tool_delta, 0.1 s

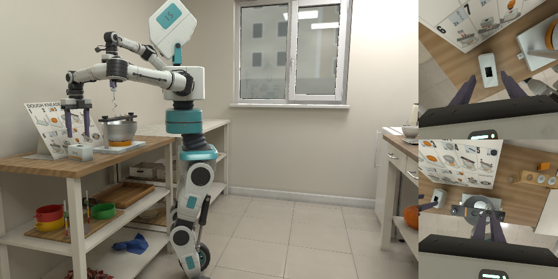R -539 -23 1810, 0 100 1, 30 -1 95, 13. L -612 206 1470, 0 100 0, 62 0 78, 74. Base. Camera 1189, 0 16 99, 100 0 0

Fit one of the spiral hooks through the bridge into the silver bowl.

R460455498501499500487 L500500500
